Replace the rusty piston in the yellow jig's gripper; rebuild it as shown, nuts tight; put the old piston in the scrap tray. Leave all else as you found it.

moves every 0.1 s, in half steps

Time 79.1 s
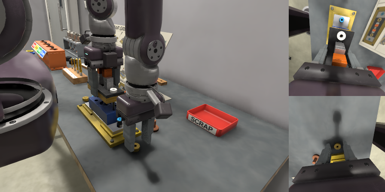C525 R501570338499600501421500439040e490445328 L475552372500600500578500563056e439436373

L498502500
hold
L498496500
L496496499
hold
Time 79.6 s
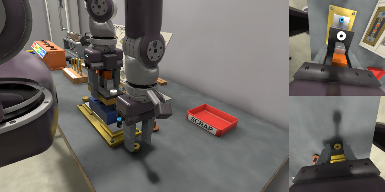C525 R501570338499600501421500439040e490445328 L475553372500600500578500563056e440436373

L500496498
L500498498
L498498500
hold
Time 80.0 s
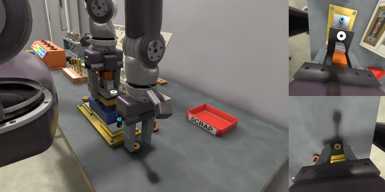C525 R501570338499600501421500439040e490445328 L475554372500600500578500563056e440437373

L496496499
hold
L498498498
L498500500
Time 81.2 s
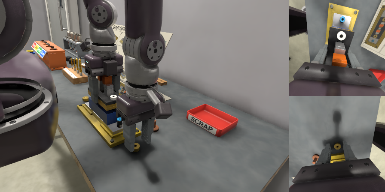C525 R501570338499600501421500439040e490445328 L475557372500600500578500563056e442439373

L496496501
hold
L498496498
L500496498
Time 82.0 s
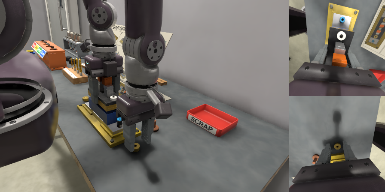C525 R501570338499600501421500439040e490445328 L475558372500600500578500563056e443439373

L498498498
L498500500
L498502500
L498502500
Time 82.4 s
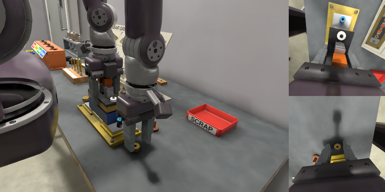C525 R501570338499600501421500439040e490445328 L475559372500600500578500563056e444440373

L498502498
L498500498
hold
hold
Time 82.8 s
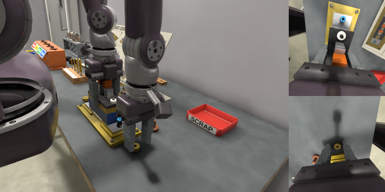C525 R501570338499600501421500439040e490445328 L475560372500600500578500563056e444441373

L498500500500500500516
hold
hold
hold
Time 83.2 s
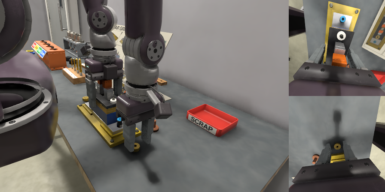C525 R501570338499600501421500439040e490445328 L475560372500600500578500563072e444441373

L491494506
L483484517
L468480536
L449484557
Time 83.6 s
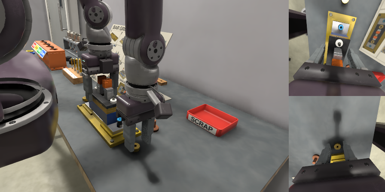C525 R501570338499600501421500439040e490445328 L470557378500600500578500563072e441438375

L437492572
L433498581
L431506583
L431516581
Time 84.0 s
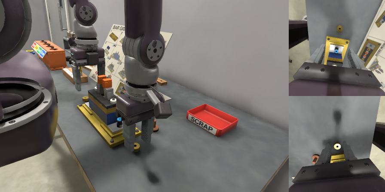C525 R501570338499600501421500439040e490445328 L458557393501600499578500563072e434436385

L439528569
L454540552
L471542533502500500468
L485536517
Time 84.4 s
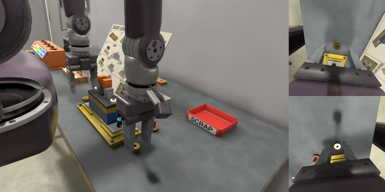C525 R501570338499600501421500439040e490445328 L448565405501600499578500563070e434441396

L493526505
L496518501
L498510500
hold
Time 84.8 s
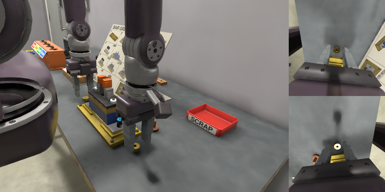C525 R501570338499600501421500439040e490445328 L447570406500600500578500563040e436445399

hold
hold
hold
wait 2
R498510498 L498510498
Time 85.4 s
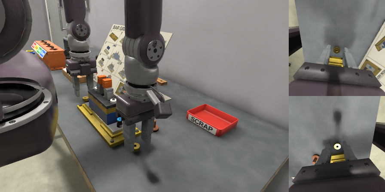C525 R501570338499600501421500439040e490445328 L447570406501600500578499563040e436445399

R498522498 L498520500
R498522500 L500522502
R500518500e503510506 L500518500e505518503
R498512498 L500512498
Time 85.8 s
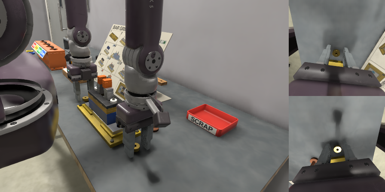C525 R501575338499600500421500439040e492449330 L448575407500600500578500563040e439449401

R498508498 L498508498
hold
hold
hold
R500498500500500500460 L498498498500500500460
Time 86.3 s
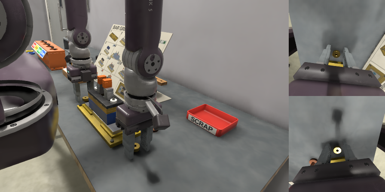C525 R501576338499600501421500439040e492450330 L447576407500600500578499563040e439450401

hold
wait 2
R498498498
hold
hold
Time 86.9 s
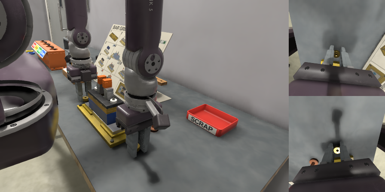C525 R501576338499600500421500439022e492450330 L447576407500600500578500563022e439450401

R498482498 L500482500
R498460498 L500460500
R496434501 L499434496
R495418505500496500500 L503416491500496500500
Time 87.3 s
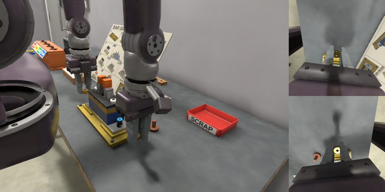C525 R500566339500600501421500439022e488443327 L448565406501600501578499563022e434443397

R485414521500486500500 L514412477500484502500
R472420537498472500500 L526420461500472502500
R461432555498458502500 L539434443498460500500
R451448569500448502500e473484495 L549450429498450500500e494470454
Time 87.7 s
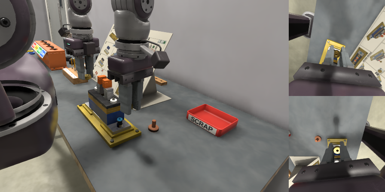C525 R495551346500600500434500425022e475432321 L453550399500600502564498577022e424432385

R451466571500442502500e468488516 L549468429498444500500e505486479
R456482562500444502500e488496510 L542484438498444498500e514494473
R465494547500452502500e487504520 L532496452498452498500e506498487
R477502530502462502500e496502511 L521502468498462498500e516504489
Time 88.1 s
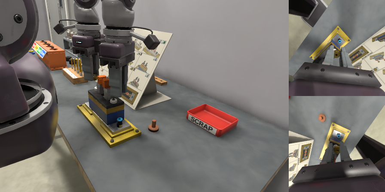C525 R485546360500600499472499404022e470431325 L462546385500600502526499596022e427430378

R485506519502478502500e498504514 L513504480498478498500e510500498
R490504510 L508504488498492500500
R495502505500498500500 L505502493
L501500496500498500500
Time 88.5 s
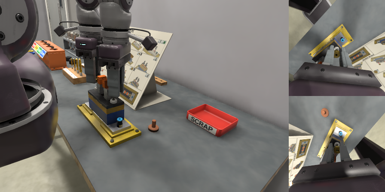C525 R484547362499600500478500402022e469432327 L464547383500600501520500598022e429431377

hold
R498498498
L498500500
hold
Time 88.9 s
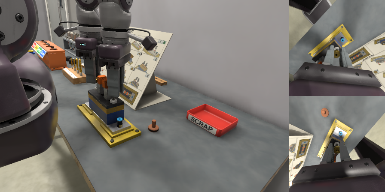C525 R484547362499600500478500402022e469432327 L464547383500600501519499598022e429431377

hold
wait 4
R500500500 L500500500
R500504502 L500504500
R498508502 L500506500
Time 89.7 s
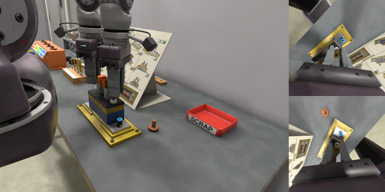C525 R484548362499600500478500402022e470432328 L464548383500600501519499598022e430431377

R498508500 L500506500
R500506498 L500506498
R500506498 L498508498500500498500
R500498498 L500498498500500500500
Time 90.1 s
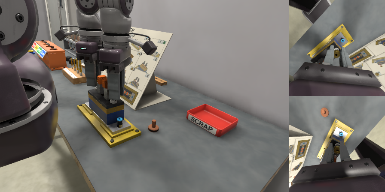C525 R484550362499600500478500402022e470433329 L464550383500600501519499598022e431432378

L500494498500500500500
R498496498
hold
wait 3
R498500500 L498498500
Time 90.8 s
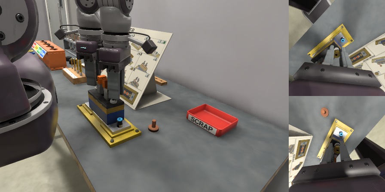C525 R484549362499600500478500402022e470433329 L464549383500600501519499598022e431432378

L498500500
R496500501
R496500499 L498500498
R497500496 L497498496
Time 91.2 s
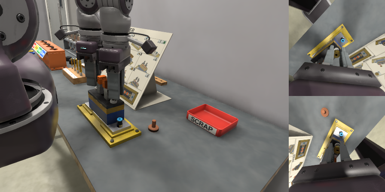C525 R484550362500600500478500402022e470433329 L464549383500600501519499598022e431432378

hold
R499498496 L499498496
L501498496
R502498498 L502498498
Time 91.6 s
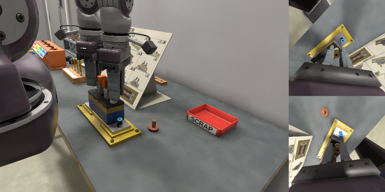C525 R484550362500600500478500402022e470433329 L464549383500600501519499598022e431432378

R502498500 L502498500
R500498502
R498498502 L500498502
R496498501 L498498500
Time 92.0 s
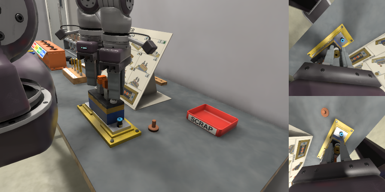C525 R484550362500600500478500402022e470433329 L464549383500600500519500598022e431432378

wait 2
R498500498 L498498498
hold
R500498498
L500500498
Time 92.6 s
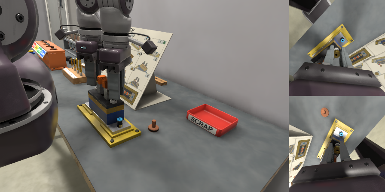C525 R484550362499600500478500402022e470433329 L464549383500600501519499598022e431432378

hold
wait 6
R498500498 L500500498
R498504498 L500502498
R500506498 L500506498
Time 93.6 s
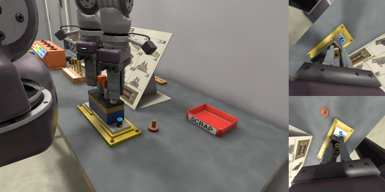C525 R484550362500600500478500402022e470433329 L464550383500600501519499598022e431432378

R500506498 L500506498
R498504500 L500504498
R498498498 L500498498
hold
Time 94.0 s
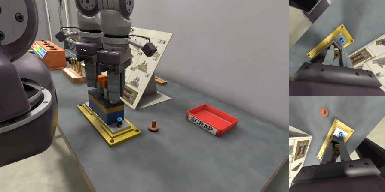C525 R484551362499600500478500402022e471434330 L464551383500600501519500598022e432432378

hold
hold
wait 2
R498500498500524500500 L500500500500524498500
R497500494500552502500 L502502502500552500500
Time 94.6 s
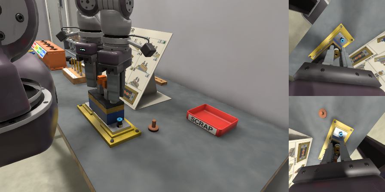C525 R484551362499600500467500406022e471434330 L464551383500600500531499595022e432432378

R495500495502580502500 L503502504500580500500
R493500493500600500500 L505502503500600500500
R491500493500608500500 L507502503500608500500
R491500495502610500500 L508502501500612500500
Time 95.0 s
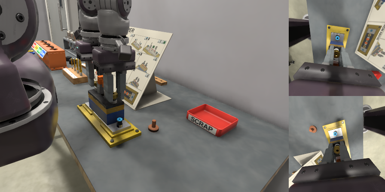C525 R483551360500600500412500453022e470433329 L465551385500600501587500549022e433433379

R489500498502610502500 L508502501500612500500
R490500500502602502500 L508502499498604500500
R492500499502564500500 L504502497498564500500
R496500501502518500510 L499502496500520500510
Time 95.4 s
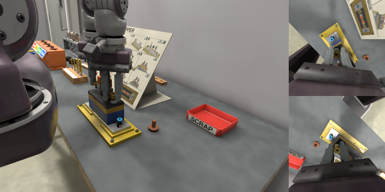C525 R482551360500600500401500510022e469433329 L467551385500600500600500492025e434433379

R500500498502480500508 L498500498500482500508
R501498496500450500500 L494498501500450500500
R506496497500420500500 L490496500500418500500
R509498503500396500500 L487498496500396500500
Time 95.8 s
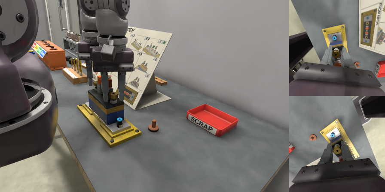C525 R483551360499600501406500465030e470433328 L466551385500600500593500537030e433433379

R509500505500384500500 L489500494500386500500
R507500507500382500500 L490500491500382500500
R506498509500382498500 L492498489500382500500
R503498508500390498500 L494498489502392500500
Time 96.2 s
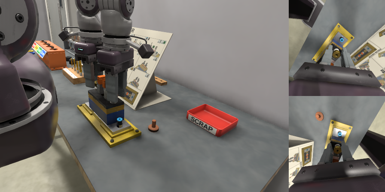C525 R484551362499600500467500406030e471434329 L464551383500600500531500595030e432432378

R501498504500432500500 L497498492500432500500
R500498502500480500470 L500498498500480500470
R500500498500522500500 L500500502500522500500
R499500494502554500500 L500500502500554500500
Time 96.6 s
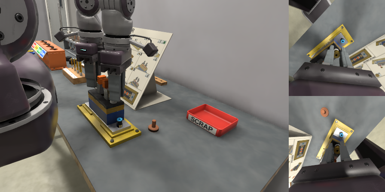C525 R484551362499600500474499403022e471434330 L464551383500600501524499597022e432432378

R496500490502584498500 L503500506500584500500
R494500491500606500500 L505500507500606500500
R490500491500616500500 L507500507500616500500
R489500494500618500500 L509500505500618500500
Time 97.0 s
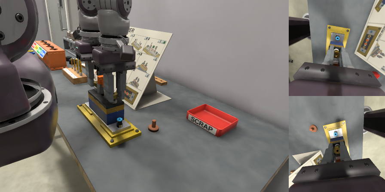C525 R483551360500600500413500451022e470433329 L465551385501600501586499551022e433433379

R487500496502618502500 L511500502498618500500
R487500498502610502500 L510500500498610500500
R492498499502568502500 L506500499500568500500
R496498499500518500510 L502500498500520500510
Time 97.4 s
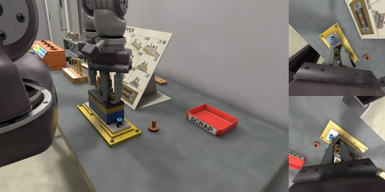C525 R482551360500600501401500512022e469433328 L467551385501600500599499490022e434433379

R500498498500478500508 L498500498500478500508
R504498499500448502500 L493500497502446500500
R506500501500416502500 L491498497502416500500
R509500503500394500500 L489498496500394500500
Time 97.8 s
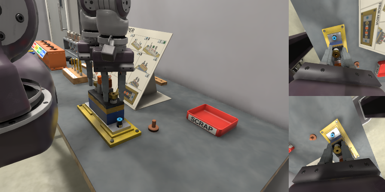C525 R483551360499600500406499465030e470433328 L466551385501600501593499537030e433433379

R509500503500384498500 L489500494500384500500
R507498505500382498500 L488500492500382500500
R506498509500382500500 L492498489500382500500
R504498510500390500500 L496498489500392500500
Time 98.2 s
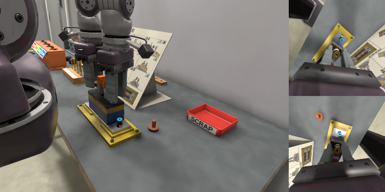C525 R484551362499600500468499405030e471434330 L464551383500600501530499595030e432432378

R503500506500432500500 L497498492500432500500
R500500500500480500470 L498498498500480500470
R497498496502522500500 L500500502500522500500
R497498494502554498500 L501500504500554500500
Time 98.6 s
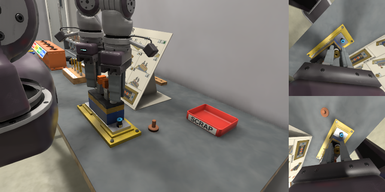C525 R485551362499600500480500402022e471434330 L464551383500600500518500598022e432432378

R495498493500584500500 L503500506500584500500
R492498491500606500500 L503500508500606500500
R490498491502616500500 L507500507500616500500
R489498494502618500500 L509500505500618500500
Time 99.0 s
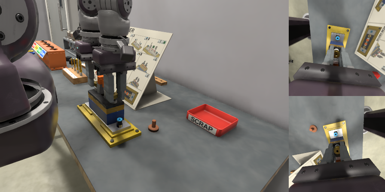C525 R483551360500600500413500451022e470433329 L465551385500600500586499551022e433433379

R487498496502618502500 L511500502500618500500
R487498498502610502500 L510500500500610500500
R492498499502568502500 L506500499500568500500
R496498501500524502500 L502500500500524500500
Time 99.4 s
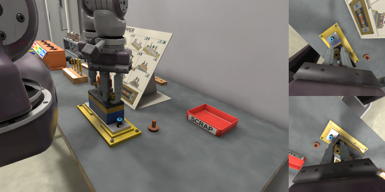C525 R482551360500600501401500511022e469433328 L467551385501600500600499491022e434433379

R498498500500504500500
hold
hold
R500498500500474500510 L496500499500474500510
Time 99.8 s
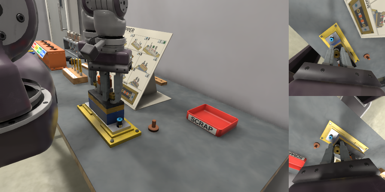C525 R482551360500600501401500511028e469433328 L467551385501600500600499491022e434433379

R504498499500444500508 L494500499500444500508
R506498501500416500500 L491500497500414500500
R509498503500394500500 L489500496500394500500
R509500505500384500500 L488500492500384500500
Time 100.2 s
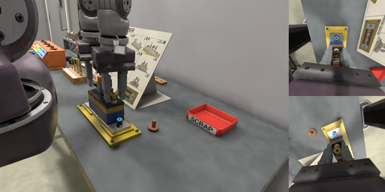C525 R483551360499600501416500445030e470433329 L465551385501600500583499556030e433433379

R509500505500382500500 L490498491500382500500
R505498507500382498500 L492498491500382500500
R504498510500390498500 L494498489500390500500
R501500506500432498500 L497500492500432500500
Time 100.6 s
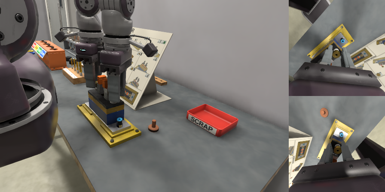C525 R485551362499600500483500401030e471434330 L464551383500600501515499599030e432432378

R500500500500482500470 L499500496500482500470
R497498496500524500500 L500498500500522500500
R497498492500554500500 L501498504500554500500
R495498493502584500500 L503498506500584500500
